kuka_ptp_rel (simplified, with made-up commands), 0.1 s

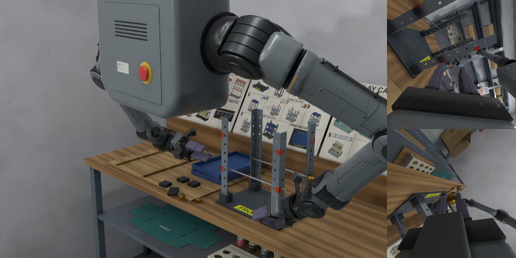R joints 51 48 -114 102 -4 13 -118, 288 -45 95, -3 86 -51, -89 21 40, 24. L joints 28 60 -82 64 15 82 -73, 386 332 161, 13 -99 -1, -53 -7 84, 37. Torso joints 633. Base. Camera -687 -984 754, 59 75 -28, 79 -62 -1

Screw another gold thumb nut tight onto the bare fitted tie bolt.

R: PTP_REL {A1 -0.03, A2 0.04, A3 0.24, A4 -1.86, A5 0.93, A6 3.81, A7 -1.53}
R: GRIP(1.2)
L: PTP_REL {A1 0.00, A2 -0.48, A3 0.45, A4 -0.83, A5 -1.56, A6 0.45, A7 1.95}
